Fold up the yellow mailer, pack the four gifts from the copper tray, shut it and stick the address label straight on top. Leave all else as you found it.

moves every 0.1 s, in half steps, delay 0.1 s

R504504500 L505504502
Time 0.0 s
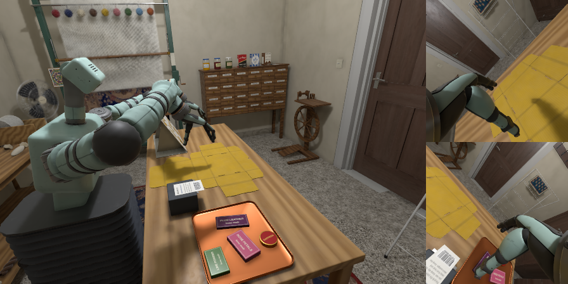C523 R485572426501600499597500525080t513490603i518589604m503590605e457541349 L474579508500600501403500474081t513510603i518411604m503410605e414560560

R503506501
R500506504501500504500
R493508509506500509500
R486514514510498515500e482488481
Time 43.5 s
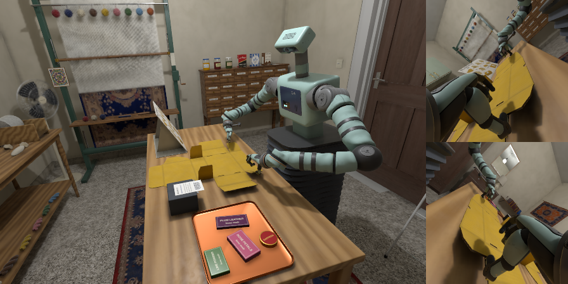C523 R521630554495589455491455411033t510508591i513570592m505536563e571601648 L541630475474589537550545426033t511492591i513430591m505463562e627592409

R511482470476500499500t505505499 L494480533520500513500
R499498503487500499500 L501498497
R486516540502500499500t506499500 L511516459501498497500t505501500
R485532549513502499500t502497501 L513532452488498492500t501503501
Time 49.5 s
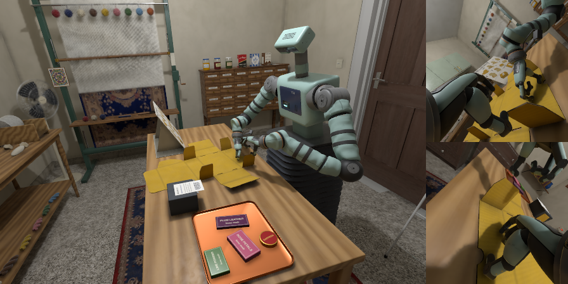C523 R532642520500600500478500402031t511509591i513570591m505536563e554615613 L538616492461585535562552441032t513491591i513430592m505464562e628614427

R540506475498514501500t503500500 L524500473497524497500
R524506486498510501500 L514500486499514498500
Rt503500500
hold
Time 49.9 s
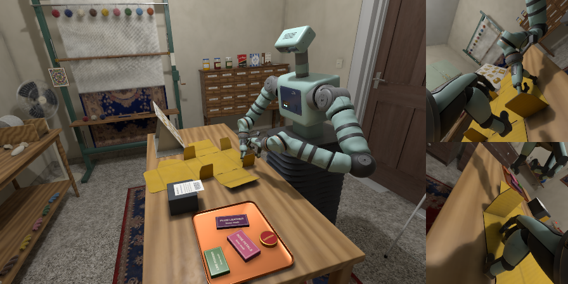C523 R538642516499600500470500405031t512509591i513570591m505536563e558619608 L542616487468586539554551432032t513491591i513430592m505464562e628602416

Rt503500500
R503502501 L501502502
R501482502 L497502503
R494456502 L495504509499496498500
R481434506496496500500t499500500 L494504511497494499500
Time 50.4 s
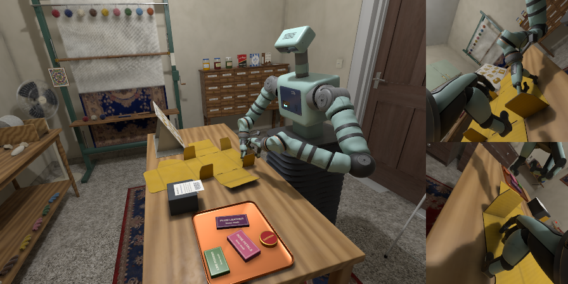C523 R538640516500600500470500405031t514509591i513570591m505536563e557619608 L542616488468586539554551432032t513491591i513430592m505464562e628602416

R467428513494492500500 L492504512497494499500
R454432525486484503500t498500500e460462525 L491506515497494499500
R445442535480478504500e476466542 L489508515497492499500
R444454542477476503500e488468550 L488510518497492499500
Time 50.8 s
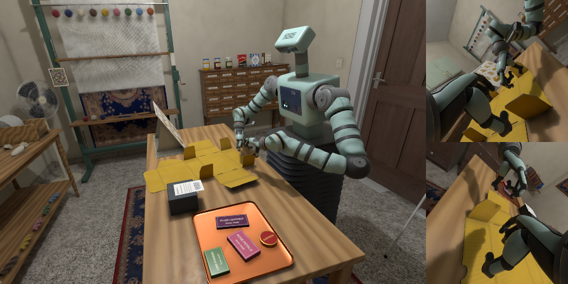C523 R531625519499600494476494403031t513509591i513570591m505536563e549612611 L540617490468587537557549434032t513491591i513430592m505464562e625605418

R445464550476476503500e500474554 L488512518497492499500
R452478567476478503500e518484560 L492518512
R458490582475482502500e530490563 L498522505500496500500
R461498589477486501500e535490559 L501524502
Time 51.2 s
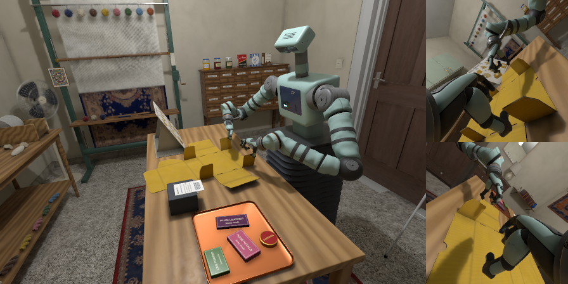C523 R519616530499597476494476403031t513509591i513570591m505536563e551608623 L537619493467588534561547437032t513491591i513430592m505464562e623609423

R462504589478486500500e532492547 L501524502
R470520575478488500500 L501522502
R479540554480490499500 L502520499
R489552530487492499500 L502516499
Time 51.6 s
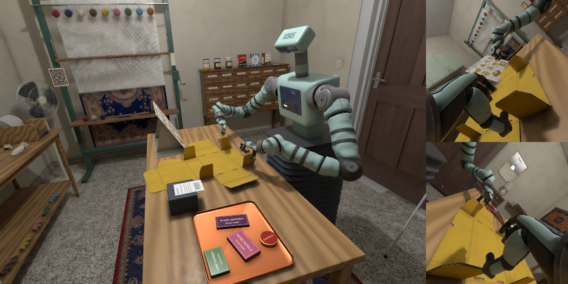C523 R511617548502591459504459409031t513509591i513570591m505536563e559608633 L537624494466588533562547437032t513491591i513430592m505464562e625611425

R497552510493496499500 L499512503
R513532480489502500500 L490504523507498506500
R524506453485508500500 L479498545512494513500
R529498443485512500500 L475498555512488513500
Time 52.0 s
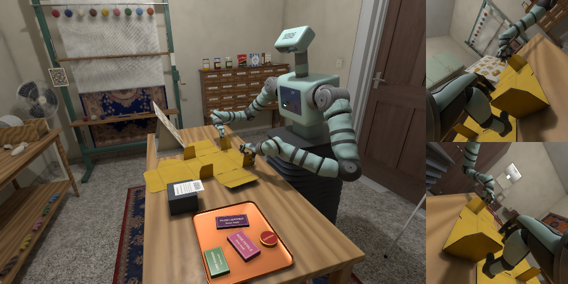C523 R511626550504586450506450414031t513509591i513570591m505536563e565613630 L536626496465587535562550439032t513491591i513430592m505464562e625614427

R528506441487514499500 L474506558508484510500
R526524446489516500500 L474522554506482509500
R522538454492518501500 L479538545503482507500
R518548465494512500500e541532462 L486550534504488505500
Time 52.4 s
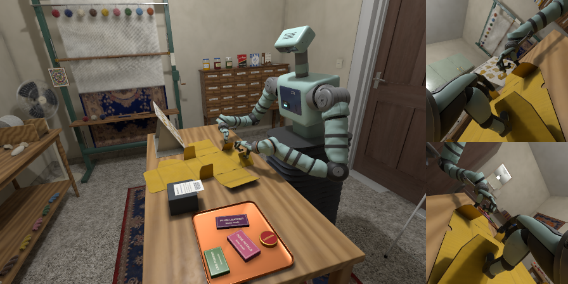C523 R516628537498581441498441419031t513509591i513570591m505536563e572621623 L529628508454581536563558449032t513491591i513430592m505464562e625625444

R513550478494506500500t500499500 L492550523504494505500
R506534489 L496532510
R503512497 L499512503t500499500
R497488499504498499500t502499500 L497490499497502499500
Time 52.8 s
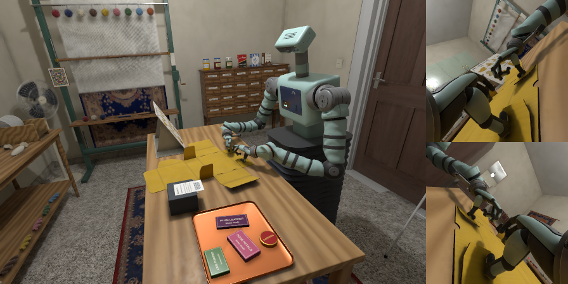C523 R519635532494579439493438422031t511509591i513570591m505536563e579626617 L527635513450579535564561454031t511491591i513430592m505464562e627628453

R493462505506496500500t504500500 L499462492497504497500t502500500
R490440519506494500500t503500500 L507438480498506494500e478490477
R491432532508492499500 L520432470495508493500t501500500
R488432539515490500500t499500500 L525434462491510489500
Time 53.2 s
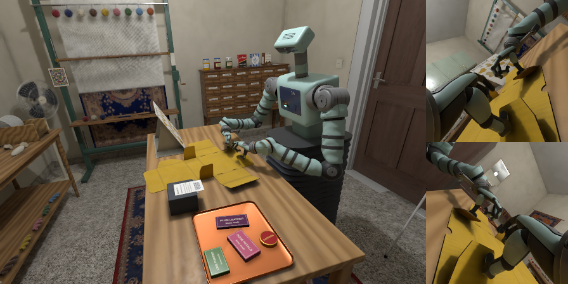C523 R517628534496582443495442418031t513509591i513570591m505536563e573622621 L527628511454582535565558451031t513491591i513430592m505464562e624628451

R483442544522486502500t499501500i500499500 L524444458486512482500i500501500
R482468542528486500500 L520468459480514478500
R485492538532486500500t500502500i501497500 L522492463478516477500t500498500i500502500
R490502534534484504500t500503500m500500499e448446517 L521502468477516475500t500497500i500503500
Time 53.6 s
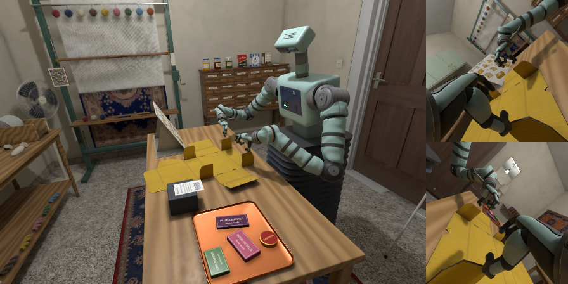C523 R514616543501590456503456410031t513509591i513569592m505536563e560610631 L533616503467590529567544440031t513491591i513431592m505464562e615620436

R495504530534484504500t500501500i500498500m500501500 L520504475477516475500t500499500i500502500
R501510523534486504500t500503500i500498500 L519510482475514476500t500498500i500503500
R503514518533486506500t500506499i500495499m500500498 L517514489476514477500t500495499i501507499m500500498
R505514513530486505500t500503500i500499500m500499500 L514516497477514479500t500497500i500501500m501500500
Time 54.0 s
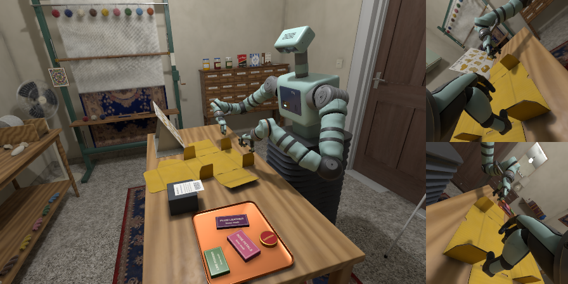C523 R512617551503598481514481403027t513512591i513567592m505537562e551599634 L537617496487598514565519426028t513489591i513433592m505464562e606608425

R507514508526490505500t501506499i501494499m500500499 L512516502480512482500t501494499i501505499m500500499
R505510502514494503500t500499500i500499500m500500501 L505510502489506489500t501500500i500499500m500500501
Rt500501500i500497500 Lt500499500i500503500
Rt500498500i500502500 Lt500501500i500498500
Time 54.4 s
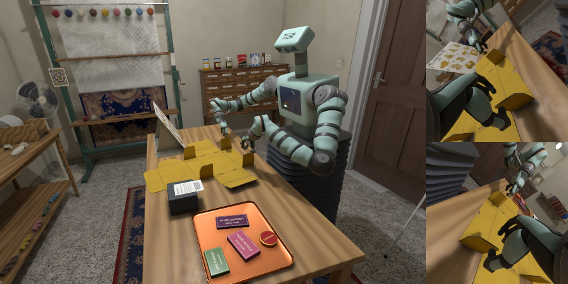C523 R513620553500600499522499402020t513517590i514562591m505536562e546594634 L540620496500600500560500420020t514484590i514438591m505464562e597602423

hold
Ri500502500 Lt500501500i500498500
hold
L502502499
L502500499
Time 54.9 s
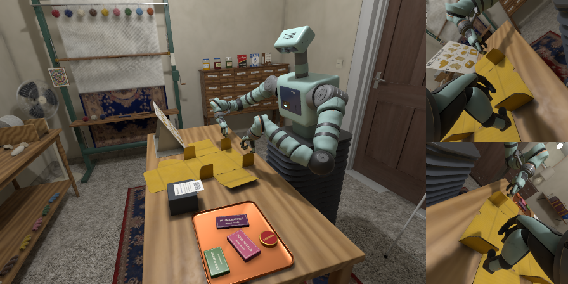C523 R513620553500600499522499403022t513515590i514564591m505536562e546594634 L540620496500600500560500420022t514485590i514436591m505464562e597602423

hold
L502502499
hold
L502502499
R502510499i500499500 L502510499t500499500i500501500
